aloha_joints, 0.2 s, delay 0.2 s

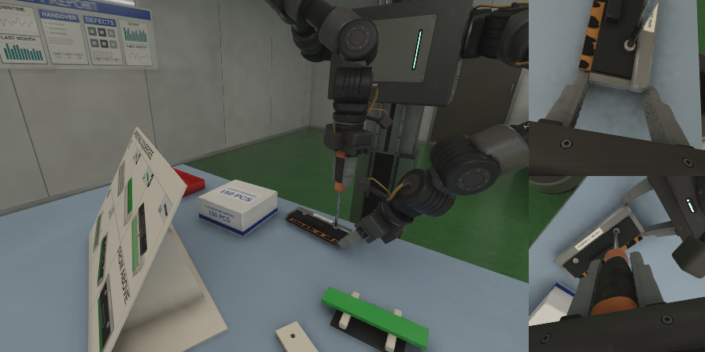R joints 107 -10 -124 96 -52 13 -132, 458 26 158, 0 0 -100, 55 84 0, 29. L joints 71 29 -110 91 -32 8 48, 469 71 18, -10 -60 -79, -98 18 0, 58. Torso joints 800. Base. Camera 1035 232 392, -75 -56 -36, -60 80 0
[1.241, 0.504, -1.916, 1.588, -0.565, 0.141, 0.841, 0.52, 1.861, -0.168, -2.162, 1.673, -0.910, 0.223, -2.303, 0.26, 0.800, 0.000, 0.000, 0.000]

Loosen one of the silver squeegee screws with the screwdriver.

[1.242, 0.504, -1.916, 1.589, -0.566, 0.141, 0.840, 0.43, 1.868, -0.155, -2.134, 1.681, -0.935, 0.230, -2.257, 0.00, 0.800, 0.000, 0.000, 0.000]
